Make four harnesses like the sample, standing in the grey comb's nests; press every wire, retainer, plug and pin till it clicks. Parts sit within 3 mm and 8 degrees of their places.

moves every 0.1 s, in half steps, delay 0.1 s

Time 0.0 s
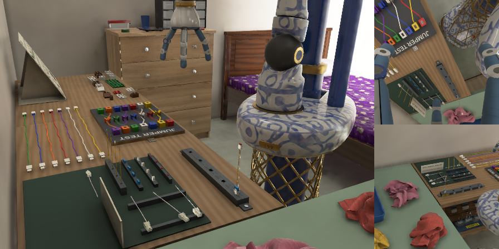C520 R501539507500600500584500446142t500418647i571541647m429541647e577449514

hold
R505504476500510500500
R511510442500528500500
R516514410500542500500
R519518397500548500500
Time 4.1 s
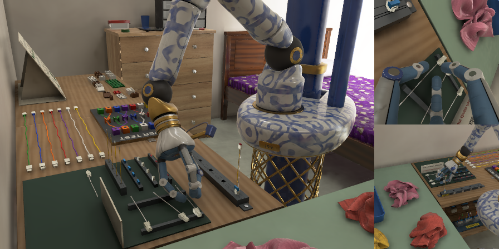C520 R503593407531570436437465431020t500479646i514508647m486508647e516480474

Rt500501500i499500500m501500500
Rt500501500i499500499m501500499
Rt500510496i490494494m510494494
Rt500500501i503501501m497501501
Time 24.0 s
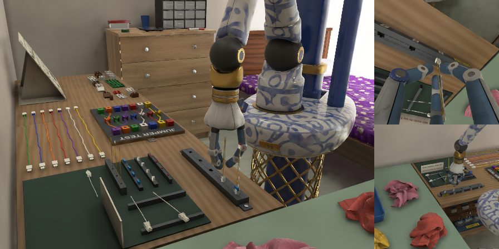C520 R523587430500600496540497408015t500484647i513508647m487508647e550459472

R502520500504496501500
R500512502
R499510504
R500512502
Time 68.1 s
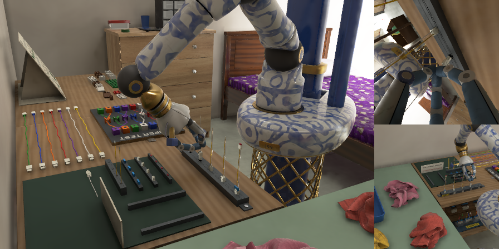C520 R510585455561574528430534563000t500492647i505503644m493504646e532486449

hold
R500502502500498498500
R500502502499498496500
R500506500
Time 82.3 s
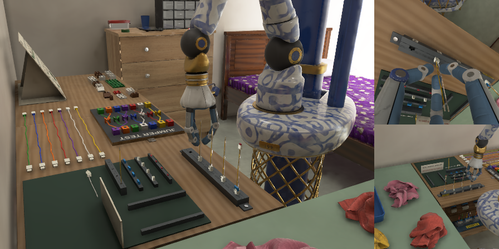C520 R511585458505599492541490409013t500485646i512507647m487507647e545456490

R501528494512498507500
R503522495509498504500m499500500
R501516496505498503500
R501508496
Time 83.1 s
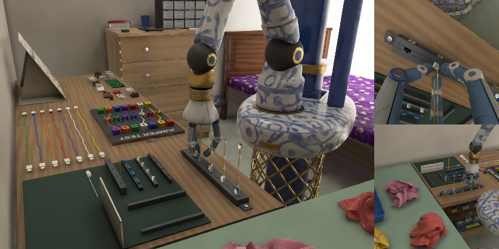C520 R511592456501600500543500410016t500484646i514508647m486508647e542459481

R500516500
R500516502
hold
hold
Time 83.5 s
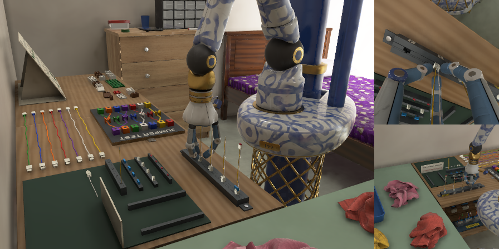C520 R511593456500600500543500410016t500484646i514508647m486508647e541459481

R502510500t500499500i501500500m500501500
R502504500
R502498500
R500492502
R500482502
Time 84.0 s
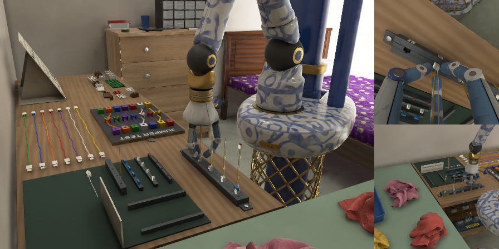C520 R511592456501600500543500410018t500483646i515508647m486509647e542459481

R499468504
R499450504
R499436502
R498416500
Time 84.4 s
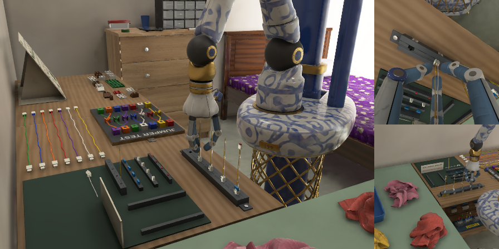C520 R511586457500600500543500410018t500483646i515508647m486509647e546456485

R496402501500502500500t500502500i498499500m501499500
R483416498502516500500t500504498i494497497m505496497
R463448492501532498500t500501500i498499500m501499500
R444488488501544498500t500504498i494497497m506496497
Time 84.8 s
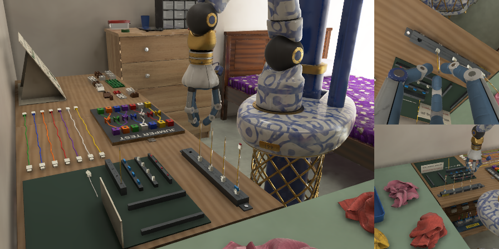C520 R509568457500600500539500408014t500485646i513507646m487508646e558451493

R434514489500552500500t500509497i489494494m511493494
R431526487500556502500t500499500i499500500m501500500
R431528487500558502500t500496502i505503503m495503503
R431528487500558500500
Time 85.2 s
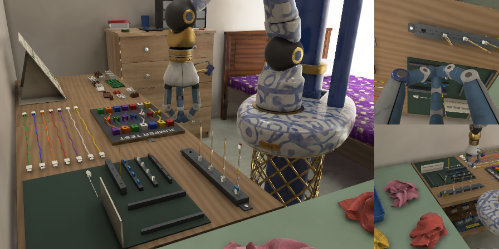C520 R496568455501600501504501400001t500490644i507504643m493503643e549455488

R431526487500556502500e453530458
R431526487500556502500
R433526487500556502500
R431526487499558502500
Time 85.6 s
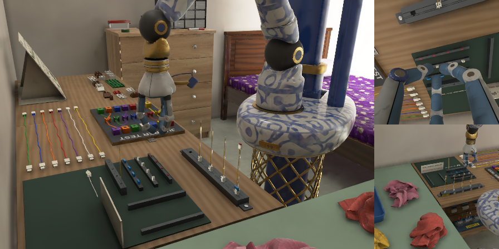C520 R482574452501600501463501407013t500485646i512507646m488507646e538461479

R431526487499558502500
R433526487500556502500
R431526487500556502500
R431526485500556502500
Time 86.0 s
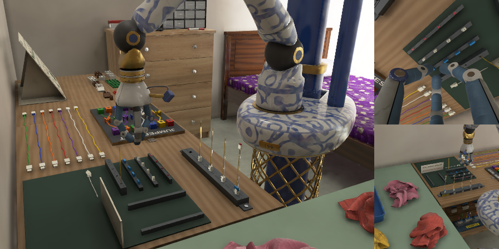C520 R468580449501600501428502431014t500485646i512507647m487507647e529470472

R433526487499556502500
R433526487499556502500
R433526487499556502500
R431526487500558502500
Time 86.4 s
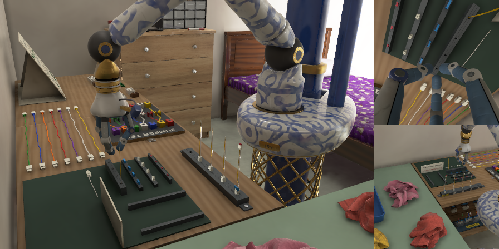C520 R453585447501600501406501466014t500485646i513507647m487507647e520481466

R435528486500554502500
R450536489499542502500
R466540496499528502500
R483526498
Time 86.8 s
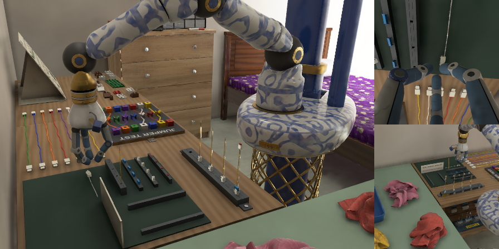C520 R440592444501600501400501503014t500485646i513507647m487507647e511496463

R496510499500504500500
hold
hold
R500508498499498502500
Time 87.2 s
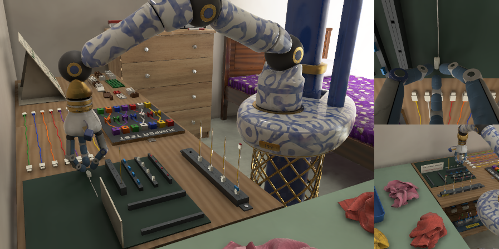C520 R438595444501600501400501509014t500485646i513507647m487507647e509500462

R500516498
R500514500499498502500
hold
hold
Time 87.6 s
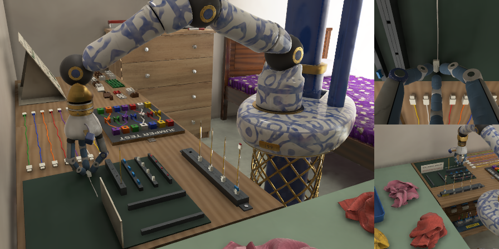C520 R438598444500600500400500508014t500485646i513507647m487507647e509500462

hold
Rt500502500i498499500m502499500
Rt500504500i496498500m504498500
hold
Rt500504500i496497500m505498500
Rt500504500i496497500m505497500
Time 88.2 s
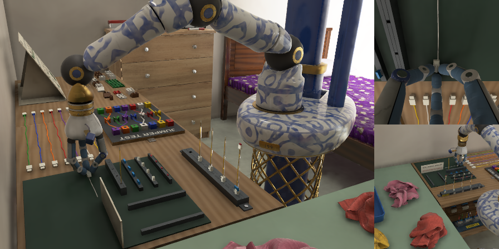C520 R438597444499600500400499508008t500488646i510506647m490506647e509500462

Rt500504500i496497500
Rt500504501i497499500m504497500
Rt500501500i497499499m503498499
Rt500503498i494497496m506497496
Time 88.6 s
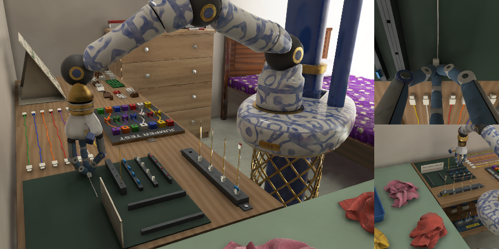C520 R438597444499600500400499508001t500491648i508504648m493504648e509500462

hold
Rt500505497i493496496m507496496
Rt500505498
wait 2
R500500500
R500492500
R500486500
R500482500
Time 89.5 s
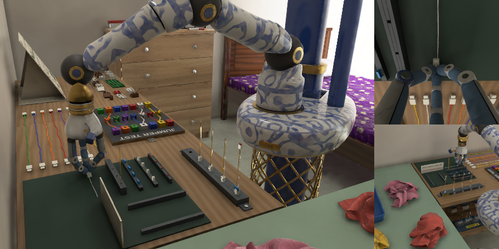C520 R438597444499600500400499508000t500491647i507505647m494503647e509499462

R500482500
R500488500
R500494500
hold
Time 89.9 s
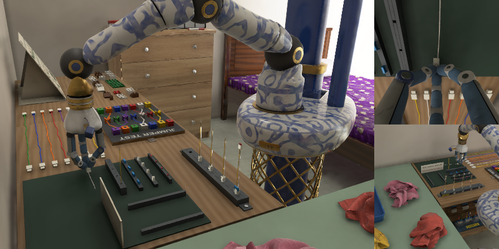C520 R438594444499600500400499508000t500491647i507505647m494503647e510498463

hold
R505460497500498500500
R508420492500494500500
R512394489500492500500
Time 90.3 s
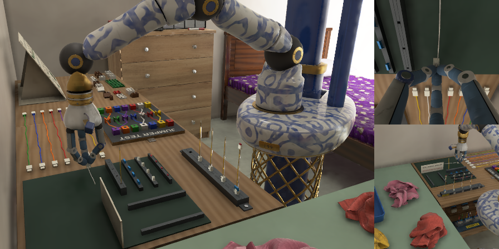C520 R438588443499600500400499507000t500491647i507505647m494503647e511496463

R515392486502486500500
R524402480502472500500
R533422474500456498500
R536456469500446498500
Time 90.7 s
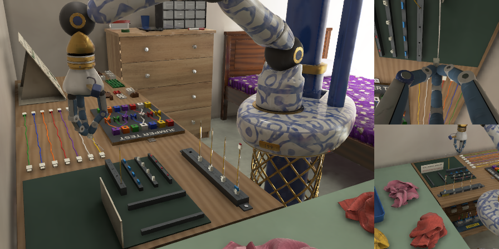C520 R442567440499600500400499491000t500491647i507505647m494503647e517486465

R535484467500442500500
R537498467500440500500
R538498469500442498500
R538500469501442498500
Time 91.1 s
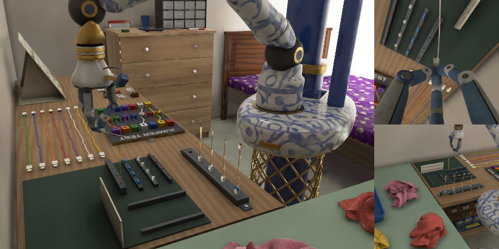C520 R450563433499600499413499451000t500491647i507505647m494503647e522480465

R536500469502440500500
R538500469500440500500
R536500469498442500500
R536500469500442498500
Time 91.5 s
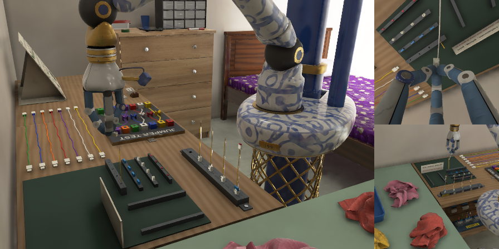C520 R458563426500600500442499419000t500491647i507505647m494503647e525477465

R535500467500442498500
R537498467500442500500
R538498469500440500500
R538500469500440500500
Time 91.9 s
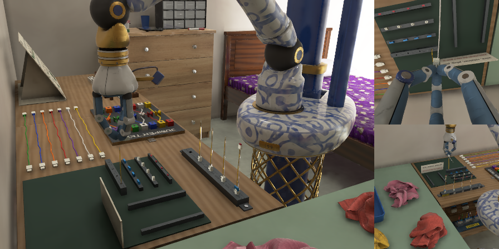C520 R465563419500600500481500402000t500491647i507505647m494503647e527476465

R536502469500442498500
R536500469500442498500
R538498469500440500500
R538498469500442500500
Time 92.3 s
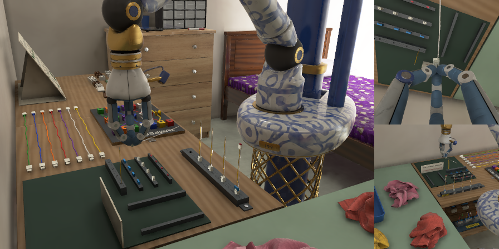C520 R473563412501600500525500403000t500491647i507505647m494503647e529475464

R538500469500442500500e512500489
R536500469500442498500
R537498467500440498500
R536498469500440500500
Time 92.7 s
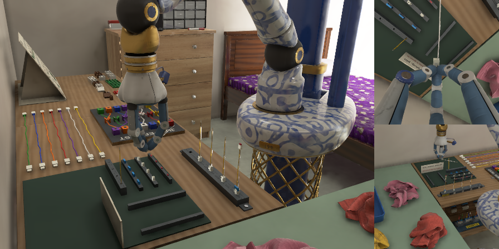C520 R481563405502600500563499423000t500491647i507505647m494503647e531474462

R536500469498442500500
R538500469498442500500
R538504469500442500500
R537520467498442499500
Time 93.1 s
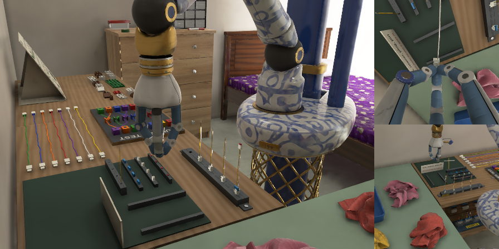C520 R489563399501600501590499456000t500491647i507505647m494503647e532475461

R537542467495444497500
R531574474493458496500
R523598482493474496500
R514606489493488496500
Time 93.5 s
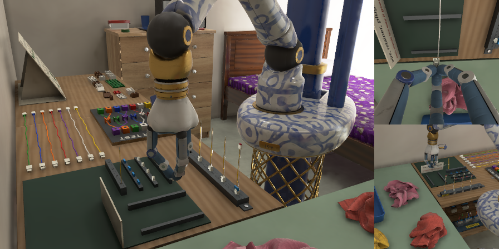C520 R496575392503600498599497490000t500491647i507505647m494503647e530478458

R510598491493494496500
R507570496495496497500
R502544500
R500520500
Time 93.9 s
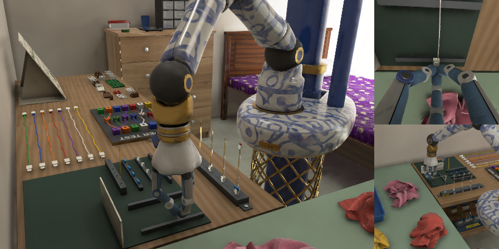C520 R498593390506600495600493496000t500491647i507505647m494503647e525486454

hold
R500500502
hold
R500500500
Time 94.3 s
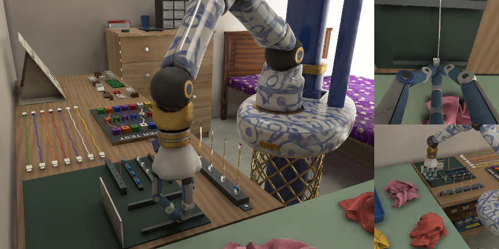C520 R498594391506600495600494496000t500491647i507505647m494503647e525487454

hold
R500502500
Rt500502499i496497498m503498498
Rt500497499i502501499m496502499
Rt500493499i506503499m492504499
Rt500493500i506504499m492504500
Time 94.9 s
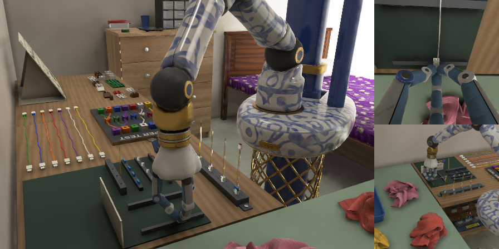C520 R498594391506600495600494496001t500491647i508504647m494504647e525488454

hold
hold
Rm499501500
hold
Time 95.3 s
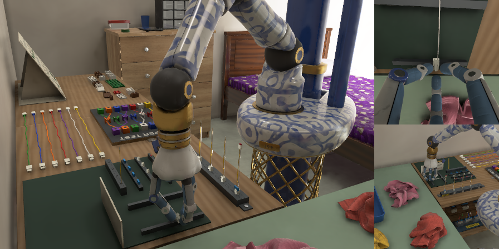C520 R498595391506600495600494496016t500484647i513508646m486508647e525488454

hold
R499486502499508496500t500502499i498499499m503499499
R497474505500516492500t500506498i494496497m507496497
R496478507500530484500t500502499i498499499m502499499
R494490510501542479500t500505498i494496497m506497497
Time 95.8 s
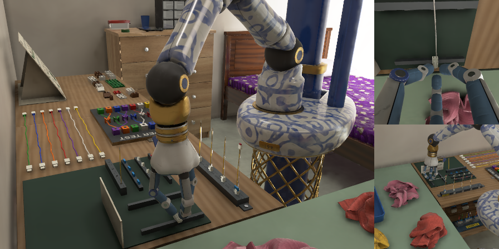C520 R498591391510599494599490488009t500487646i511506645m490506645e524487455

R493498512500548475500t500498501i503501502m497502502
R493500512500550475500
R493500514500550475500
R493498514500550475500
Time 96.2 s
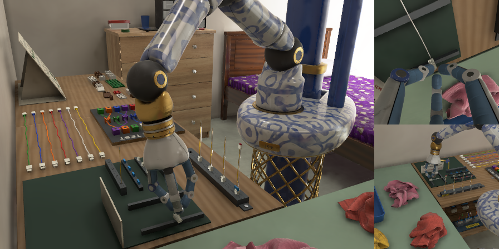C520 R497591393524596488585474455011t500486646i512506646m488507646e520488458

R493498514500548475500
R493498512502548475500
R493498514502550473500
R495498514500550475500
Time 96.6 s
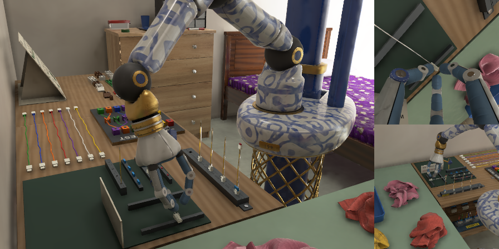C520 R496590396535591478558461428013t500486646i513507646m488507647e516489463

R495500514500548475500
R495500514500550475500
R493500516500550475500
R495498515500548475500e491492525
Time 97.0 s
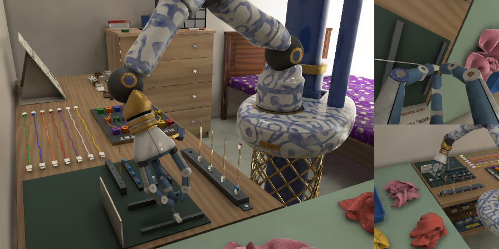C520 R495590398540585465520454413013t500486646i513507646m488507647e512489469

R495498514500550475500
R495500514502550475500
R495500515502550475500
R495498514500548475500
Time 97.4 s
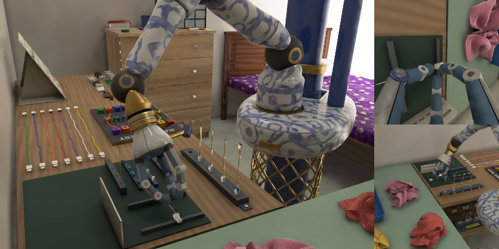C520 R494590401539578451480455413013t500486646i513507646m488507647e510487474

R495498514500548475500
R497502513501548477500
R501512504500538482500
R505522495499524488500
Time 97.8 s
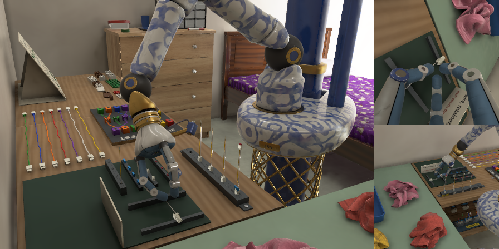C520 R493590403532572438444462426013t500486646i513507646m488507647e509485481

R503520495501512494500
hold
hold
hold
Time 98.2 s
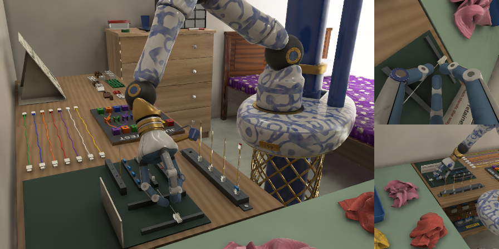C520 R493593402530570436437465431013t500486646i513507646m488507647e507487482

R500512498500498500500
R499524496t500502500i498499500m503498500
R499520496t500504500i496498500m504497500
Rt500504500m505497500
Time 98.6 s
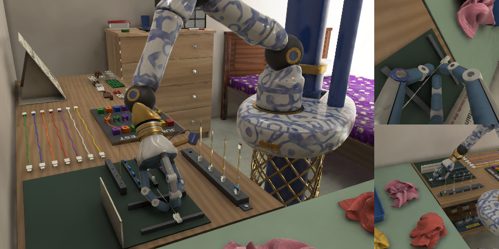C520 R493596402531570436437465431011t500487646i512507647m488507647e506489482

Rt500504500i496498500m505497500
Rt500504500i496498500m505497500
Rt500504500i496498500m505497499
Rt500499500i495498500m501499499
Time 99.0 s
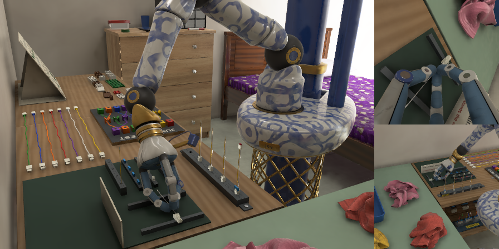C520 R493596402531570436437464431002t500491647i508504647m493504648e506490481

Rt500503498i496498497m505497496
Ri496498497
Rt500505498i496498497m507496497
hold
hold
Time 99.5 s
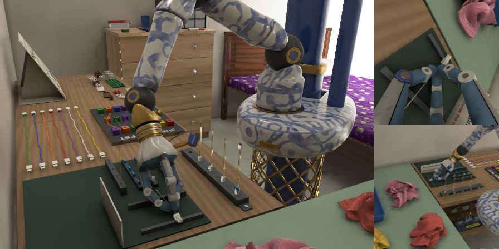C520 R493596402531570436437464431000t500492646i507504646m494504647e506490481

hold
R500490500
R500480500
R500474500
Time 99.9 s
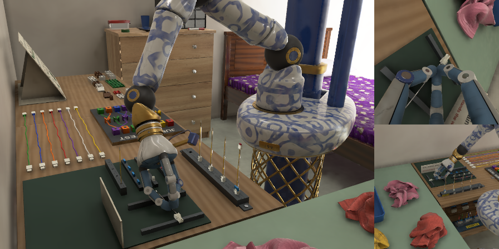C520 R493595402531570436437465431000t500493646i507504647m495503647e506489481

R500474500
R500484500
hold
hold
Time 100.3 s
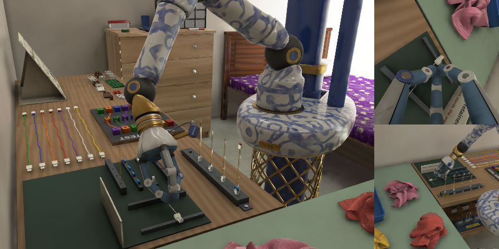C520 R493591402531570436437465431000t500492646i507504647m494503647e508486482

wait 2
Rt500501499i498499498m502499497
Rt500497500i502502500m497502499
Rt500494500i505503500m494504499
Rt500494500i505503500m494503500
hold
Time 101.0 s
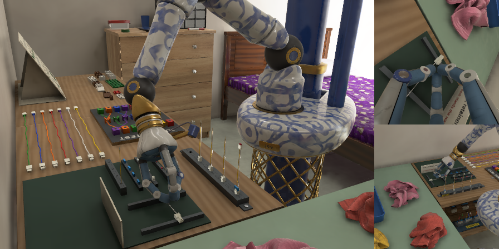C520 R493591402531570436437465431007t500488646i510505646m491505646e508486482

hold
Rm499501500
R500500500500498500500
R500508500500494500500
R500516498500490500500
